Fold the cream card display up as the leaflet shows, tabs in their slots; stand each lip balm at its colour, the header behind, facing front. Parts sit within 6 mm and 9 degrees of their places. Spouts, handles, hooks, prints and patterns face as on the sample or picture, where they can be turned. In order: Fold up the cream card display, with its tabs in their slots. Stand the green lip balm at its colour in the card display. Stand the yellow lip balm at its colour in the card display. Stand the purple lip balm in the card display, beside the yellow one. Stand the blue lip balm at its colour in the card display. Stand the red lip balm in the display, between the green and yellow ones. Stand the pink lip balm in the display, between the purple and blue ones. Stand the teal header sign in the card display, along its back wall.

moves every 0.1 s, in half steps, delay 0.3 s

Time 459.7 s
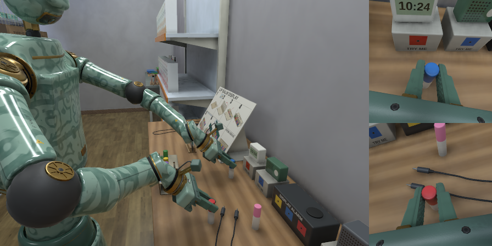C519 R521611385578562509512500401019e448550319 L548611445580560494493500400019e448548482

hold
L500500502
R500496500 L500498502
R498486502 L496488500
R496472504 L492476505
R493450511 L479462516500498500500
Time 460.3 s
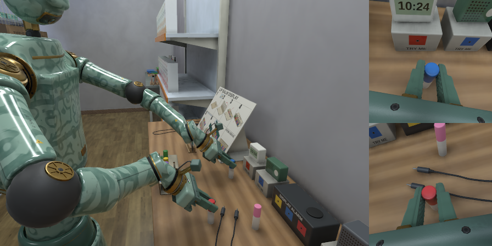C519 R521611385578562509512500401019e448550319 L548611445580560494493500400019e448548482

R490430521 L462452527500496500500e511464585
R483416533e518472503 L441446541500496500500
R475414544 L424448550500494500500
R467430559 L418446555500492500500
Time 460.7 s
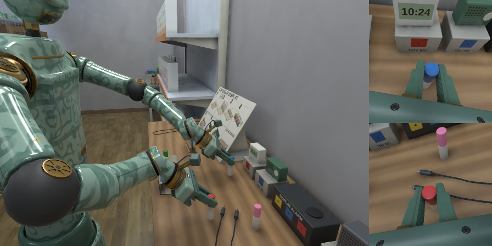C519 R520604386578562509512500401019e449547318 L545605447580560495494500400019e450543494

R460454573 L416448555500492500500
R454478584 L418452557500492502500
R449492592500502500500 L419460561500492502500
R447498596 L421470566500492500500
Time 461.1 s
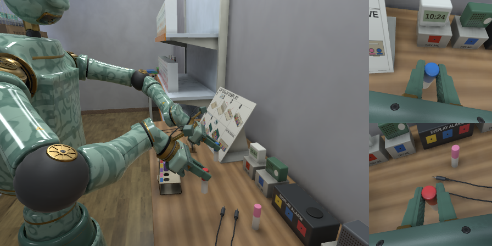C519 R514588397578562509512500401019e455545323 L529594457580560499498500400019e446536516

R447500596 L424480574500492500500
R445500597 L426490580500492500500e448488574
R445500597 L428498584500492502500
R447500594 L439502589500492502500
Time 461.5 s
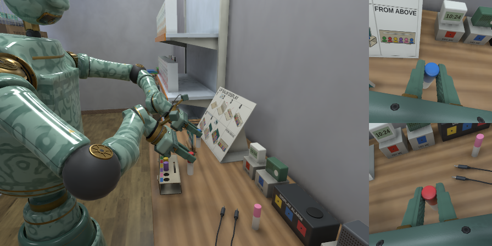C519 R503586416578562508511500401019e461554342 L512586470580560503504500400019e438533533

R447502594 L455502592502492500500
R447506594500500500500 L477500588502494500500
R453514586e479526596 L494500577500494500500
R461526567e482516572 L502500554
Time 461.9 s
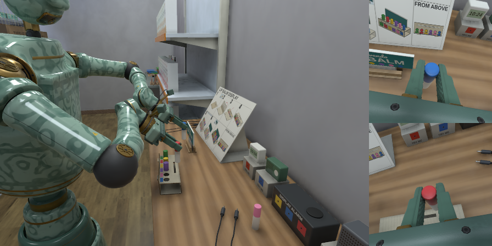C519 R492586437578562508511500401019e461564364 L498585488580560507509500400019e424531548

R472536546500500500500e486508547 L502500530
R484532525 L501498512
R493522511
R498512502
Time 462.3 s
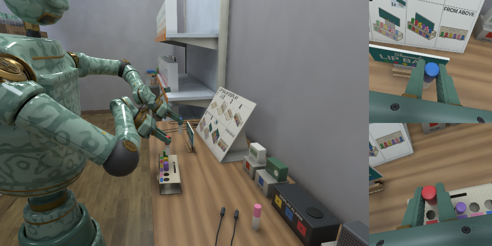C519 R483590454578562508510500401019e457568381 L497585502580560510512500401019e416529554

L500500498
hold
R500498498
hold
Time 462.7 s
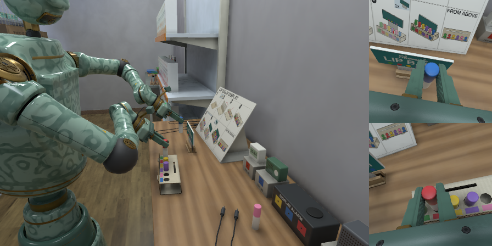C519 R481595456578562508510500401019e456568382 L497585503580560510512500401019e416529554

hold
hold
R500498498
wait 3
R500502500
R500506500
R500512500
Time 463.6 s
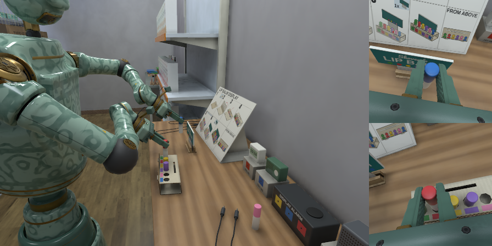C519 R482595456578562508510500401019e456568381 L497585503580560510512500401019e416529554

R500518498
R500526498
R498536498
R498544500
